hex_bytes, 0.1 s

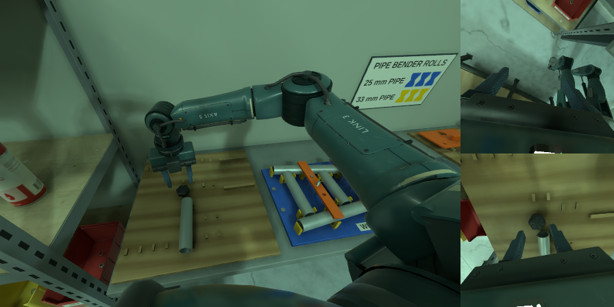R -151 406 357, 0 100 -1, 96 0 29, 51. L -454 314 -99, 0 100 0, 88 0 48, 110. Base. Head -24 40. Camera 489, 0 64 77, 100 0 0

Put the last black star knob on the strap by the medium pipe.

8188068667F881C7E389F800800800800800800000800800800800800
